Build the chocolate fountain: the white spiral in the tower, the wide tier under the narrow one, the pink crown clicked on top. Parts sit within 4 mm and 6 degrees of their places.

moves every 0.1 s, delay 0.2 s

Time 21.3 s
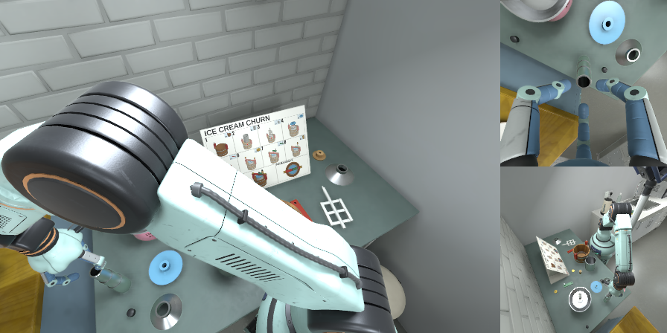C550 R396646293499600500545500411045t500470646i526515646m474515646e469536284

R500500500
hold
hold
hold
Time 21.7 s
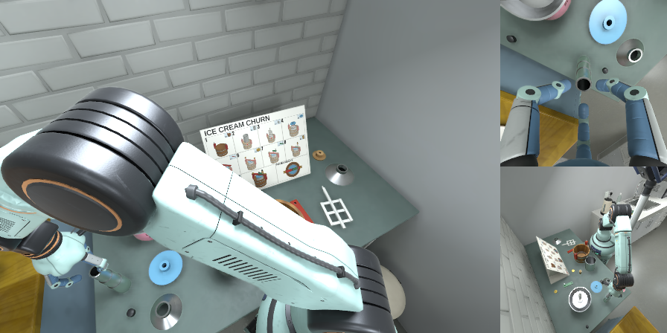C550 R396648293499600500545500411045t500470646i526515646m474515646e468537284

R500507500
R500515500
R500519500
R500519500t500504500i497498500m504498500
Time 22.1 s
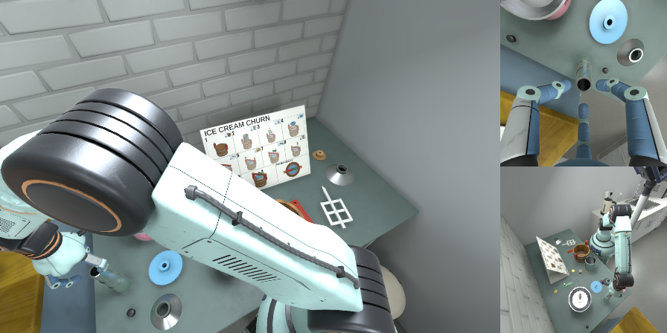C550 R396649293499600500545500411045t500470646i526515646m474515646e468537285

R500517500
R500513500t500504500
R500507500t500504500i497498500m504498500
Rt500504500i497498500m504498500
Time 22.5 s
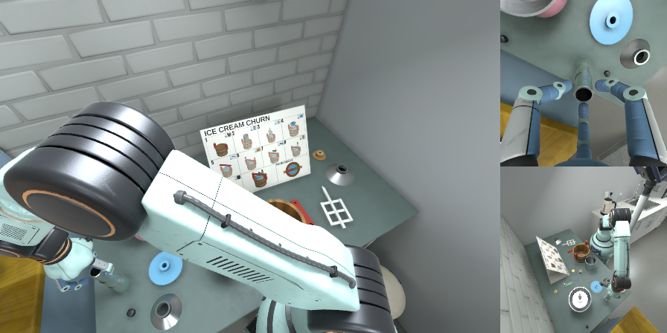C550 R396657293499600500545500411040t500472646i524514646m476514646e465541285

Rt500504500m504498500
Rt500504500i497498500m504498500
Rt500504500i497498500m501499500
Rt500501500i501500500
